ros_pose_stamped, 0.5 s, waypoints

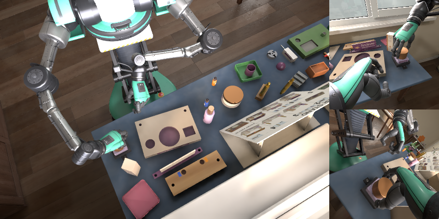R 563 -174 69, 0 1 -100, -52 86 1, 70, tips 15 4 124, 24 89 125, 6 89 125, -9 40 66, -21 39 60. L 426 -69 86, 12 -52 -84, -98 -21 0, 16, tips 17 -25 106, 17 -68 107, 6 -44 74, -10 -40 66, -22 -39 59. Base. Camera 902 -12 1026, -40 8 -91, 30 95 -5
right_pose: {position: {x: 0.5634, y: -0.1745, z: 0.0688}, orientation: {x: -0.268, y: 0.963, z: 0.006, w: 0.002}}
right_gripper: {position: 0.0698}
right_thumb: {thumb_x: 0.0148, thumb_y: 0.0043, thumb_z: 0.1244}
right_index: {index_x: 0.0239, index_y: 0.0891, index_z: 0.1254}
right_middle: {middle_x: 0.0064, middle_y: 0.0890, middle_z: 0.1255}
right_ring: {ring_x: -0.0095, ring_y: 0.0402, ring_z: 0.0659}
right_little: {little_x: -0.0214, little_y: 0.0393, little_z: 0.0596}
left_pose: {position: {x: 0.4262, y: -0.0687, z: 0.0860}, orientation: {x: 0.746, y: -0.605, z: 0.218, w: 0.173}}
left_gripper: {position: 0.0157}
left_thumb: {thumb_x: 0.0171, thumb_y: -0.0254, thumb_z: 0.1060}
left_index: {index_x: 0.0173, index_y: -0.0684, index_z: 0.1074}
left_middle: {middle_x: 0.0062, middle_y: -0.0438, middle_z: 0.0743}
left_ring: {ring_x: -0.0102, ring_y: -0.0404, ring_z: 0.0659}
left_little: {little_x: -0.0217, little_y: -0.0391, little_z: 0.0595}
base: {forward: 0.0000, left: 0.0000, turn_left: 0.000}

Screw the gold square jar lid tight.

right_pose: {position: {x: 0.5635, y: -0.1740, z: 0.0711}, orientation: {x: -0.558, y: 0.830, z: 0.001, w: -0.004}}
right_gripper: {position: 0.0677}
right_thumb: {thumb_x: 0.0148, thumb_y: 0.0053, thumb_z: 0.1244}
right_index: {index_x: 0.0239, index_y: 0.0881, index_z: 0.1254}
right_middle: {middle_x: 0.0064, middle_y: 0.0881, middle_z: 0.1255}
right_ring: {ring_x: -0.0105, ring_y: 0.0402, ring_z: 0.0659}
right_little: {little_x: -0.0213, little_y: 0.0393, little_z: 0.0601}
left_pose: {position: {x: 0.4260, y: -0.0684, z: 0.0860}, orientation: {x: 0.746, y: -0.605, z: 0.218, w: 0.174}}
left_thumb: {thumb_x: 0.0171, thumb_y: -0.0253, thumb_z: 0.1057}
left_index: {index_x: 0.0171, index_y: -0.0680, index_z: 0.1074}
left_middle: {middle_x: 0.0063, middle_y: -0.0438, middle_z: 0.0745}
left_ring: {ring_x: -0.0102, ring_y: -0.0403, ring_z: 0.0662}
left_little: {little_x: -0.0214, little_y: -0.0391, little_z: 0.0596}
base: {forward: 0.0000, left: -0.0001, turn_left: 0.000}
